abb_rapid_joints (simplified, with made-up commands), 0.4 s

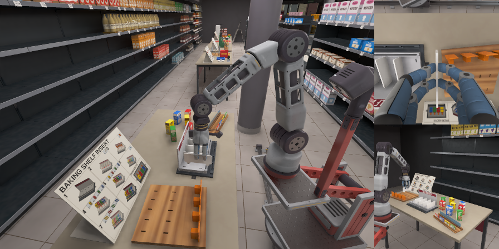R joints -1 9 119 0 52 -70, 723 6 188, 0 0 -100, 33 94 0, 0, tips 19 -5 146, 18 8 146, -18 7 146, -18 -6 145. Torso joints 368. Base. Camera 880 684 747, -13 -86 -49, -99 16 -4
MoveAbsJ [-0.7,9.1,119.1,0.3,51.8,-70.2], v10, fine, tool0;
g_MoveTo 0.0;
Set_thumb [18.6,-5.3,145.7];
Set_index [18.4,7.6,146.1];
Set_middle [-18.4,6.9,145.5];
Set_ring [-18.4,-6.1,145.3];
Set_torso [368.4];
Set_base [0.0,0.0,0.0];

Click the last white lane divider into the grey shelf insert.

MoveAbsJ [10.2,13.4,119.6,-0.4,47.2,-79.8], v300, fine, tool0;
Set_thumb [18.6,25.6,123.8];
Set_index [18.4,-35.2,112.0];
Set_middle [-18.4,-34.5,112.6];
Set_ring [-18.4,33.9,113.4];
Set_base [-0.1,0.1,0.0];
